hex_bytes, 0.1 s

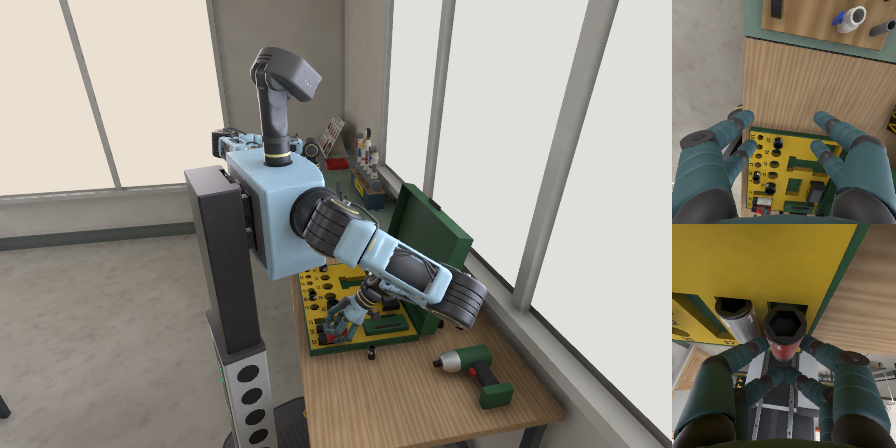R -21 755 803, -65 76 -6, 22 10 -97, 25, tips 19 -20 130, 19 21 131, -19 5 126, -19 -5 126. L -96 576 1337, 1 100 0, 95 -1 32, 61, tips 18 39 131, 19 -39 131, -19 -39 131, -19 39 131. Base. Camera 812, 0 45 89, 100 1 0

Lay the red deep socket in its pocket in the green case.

7F47FD803800800800E9A800800800800800800800800800800800800800800800800800800725800800800800800800800800800800800800800800800
